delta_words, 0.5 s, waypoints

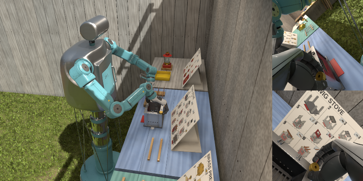R 146 936 1322, 0 100 0, 98 0 -22, 24, tips 15 27 125, 24 66 125, 6 66 125. L 65 937 1496, 0 100 1, 11 -1 99, 23, tips 16 -28 124, 23 -66 125, 6 -66 125. Base. Camera 1073, -2 50 87, 100 3 0

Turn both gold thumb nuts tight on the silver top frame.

R left 1 down 1 near 1 ccw 60 tipleft 1 open 2t500499500i500500500m500500500 L left 1 up 1 near 1 ccw 59 open 1t500500500i500500500m500500500 B500500500
